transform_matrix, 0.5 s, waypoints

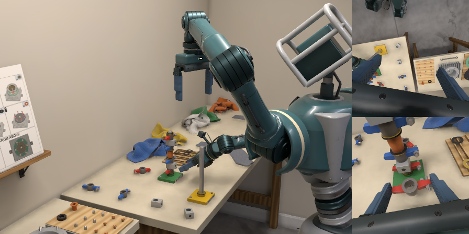R 627 27 887, 73 38 -57, 45 -89 -1, 75. L 287 302 1308, 0 0 -100, 0 100 0, 110. Base. Camera -616 1155 1605, 72 -63 -29, -65 -76 0
right matrix: 0.509 0.454 0.731 0.627 0.248 -0.891 0.381 0.027 0.824 -0.012 -0.566 0.887; gripper: 0.075
left matrix: -1.000 -0.002 0.001 0.287 -0.002 1.000 -0.001 0.302 -0.001 -0.001 -1.000 1.308; gripper: 0.110
base: 0.000 0.000 0.000

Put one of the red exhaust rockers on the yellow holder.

right matrix: 0.518 0.417 0.747 0.582 0.227 -0.909 0.350 0.035 0.824 -0.012 -0.566 1.041; gripper: 0.070
left matrix: -1.000 -0.002 0.001 0.286 -0.002 1.000 -0.001 0.302 -0.001 -0.001 -1.000 1.308
